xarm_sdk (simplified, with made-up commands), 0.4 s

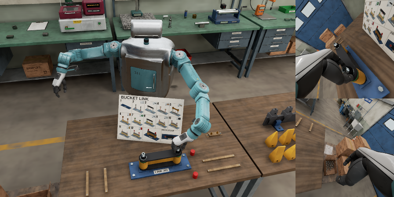R 521 -423 272, 0 0 -100, 99 -14 0, 26, tips 15 19 124, 15 75 125, 6 44 74. L 615 372 132, 0 0 -100, -50 86 0, 15, tips 18 -26 125, 15 -67 126, 7 -45 62. Base. Camera 1417 432 1118, -75 -23 -62, -31 95 2
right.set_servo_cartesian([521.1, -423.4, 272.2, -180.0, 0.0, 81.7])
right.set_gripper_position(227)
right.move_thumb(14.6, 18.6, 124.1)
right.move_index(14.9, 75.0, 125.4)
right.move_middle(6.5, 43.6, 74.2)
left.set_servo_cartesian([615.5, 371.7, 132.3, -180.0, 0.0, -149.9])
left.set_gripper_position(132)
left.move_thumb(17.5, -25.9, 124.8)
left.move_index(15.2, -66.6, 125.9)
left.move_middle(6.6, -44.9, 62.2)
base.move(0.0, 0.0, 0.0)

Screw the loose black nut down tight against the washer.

right.set_gripper_position(231)
right.move_thumb(14.6, 19.0, 124.2)
right.move_index(14.8, 74.9, 125.4)
right.move_middle(6.5, 43.7, 74.4)
left.set_servo_cartesian([614.9, 371.5, 132.2, -180.0, -0.1, -150.3])
left.set_gripper_position(218)
left.move_thumb(16.3, -18.3, 124.3)
left.move_index(15.1, -74.3, 125.4)
left.move_middle(6.6, -44.4, 65.7)
base.move(0.0, 0.1, 0.0)
